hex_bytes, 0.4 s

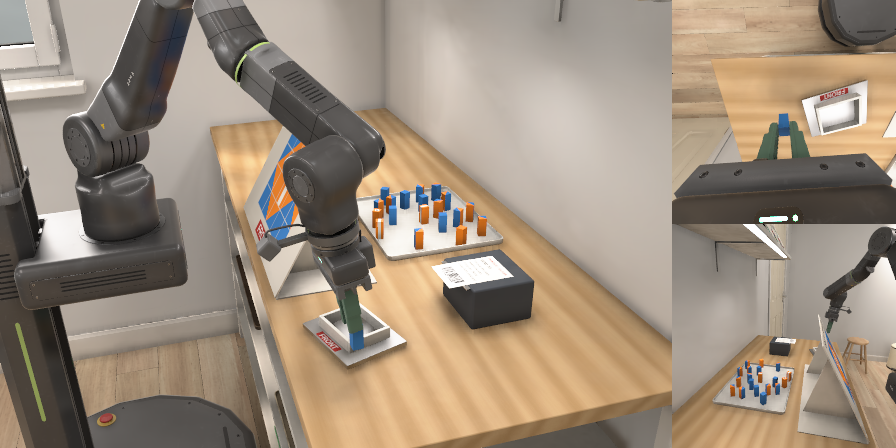R 3 530 803, 15 99 5, -31 0 95, 15. Base. Camera 650, -1 43 90, 100 3 0

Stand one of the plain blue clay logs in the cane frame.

632D0284279580A646E2F800800800
